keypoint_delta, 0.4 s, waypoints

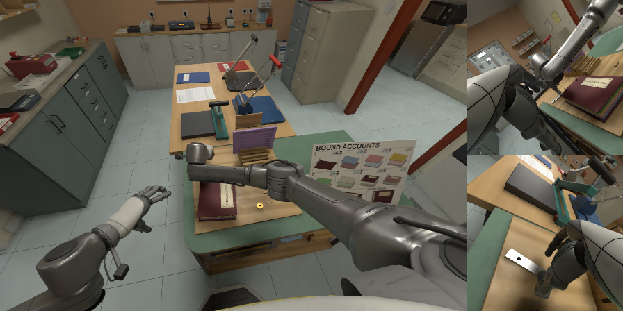R -138 697 576, 1 100 5, 14 -5 99, 18, tips 16 27 122, 17 75 123, 7 47 80, -11 44 71. L -239 539 245, 16 89 42, -32 45 -83, 104, tips 9 10 133, 25 -112 135, 6 -113 135, -11 -113 131. Base. Head -10 48. Camera 1603, 0 74 67, 100 0 0

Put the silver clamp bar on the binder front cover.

R499535500500499496501499505t499500500i500500500m500500500r500500499 L500500500500500500500500500 B500500500 E499500
